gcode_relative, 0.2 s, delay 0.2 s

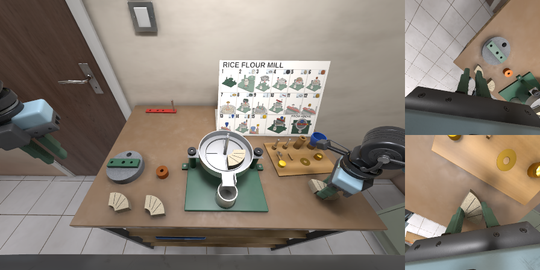R 372 -385 27, 0 0 -100, 72 -70 0, 40. L 375 339 201, 0 0 -100, 51 -86 0, 15. Base. Head 0 47. Camera 183 0 475, 68 0 -73, 0 -100 0

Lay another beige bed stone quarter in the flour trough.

T1 G91 G1 X6.6 Y15.6 Z30.8 A0.0 B0.0 C0.0 S34.5
